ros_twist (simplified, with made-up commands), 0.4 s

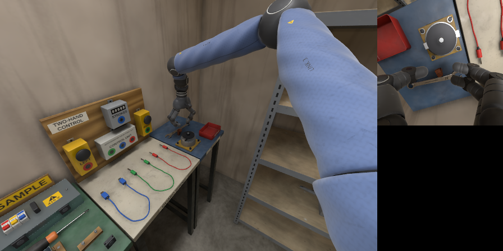R 913 -170 114, -1 0 -100, -32 95 0, 48, tips 0 -37 162, 15 34 161, -15 34 161. Base. Head -13 31. Camera 145 -25 582, 83 -20 -53, -23 -97 0

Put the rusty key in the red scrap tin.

twist: {linear: {x: 0.083, y: 0.027, z: -0.041}, angular: {x: -0.01, y: 0.00, z: 1.24}}
gripper: {position: 0.043}
thumb: {thumb_x: 0.000, thumb_y: 0.009, thumb_z: -0.006}
index: {index_x: 0.000, index_y: -0.009, index_z: -0.001}
middle: {middle_x: 0.000, middle_y: -0.008, middle_z: -0.001}
cmd_vel: {linear: {x: 0.000, y: 0.000}, angular: {z: 0.000}}
head: {pan: 0.00, tilt: 0.00}
